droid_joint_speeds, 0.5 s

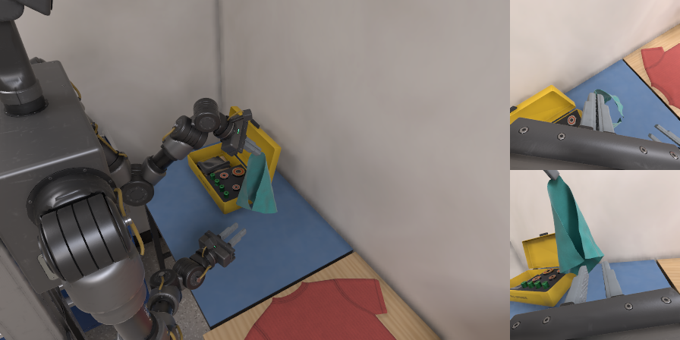R joints 3 7 -68 78 51 9 17, 465 -4 169, 95 30 3, 30 -95 0, 24. L joints 20 -8 -14 118 -10 -95 -23, 584 94 373, 68 -20 -71, -60 -72 -36, 1. Torso joints 931. Base. Camera 88 -672 1072, 41 64 -65, 85 -52 3

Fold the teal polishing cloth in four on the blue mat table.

[0.10, -0.11, -0.07, -0.09, 0.12, -0.21, 0.00, 0.78, 0.01, 0.00, 0.00, 0.00, 0.00, -0.01, 0.00, 1.00, -0.002, 0.000, 0.000, 0.000]
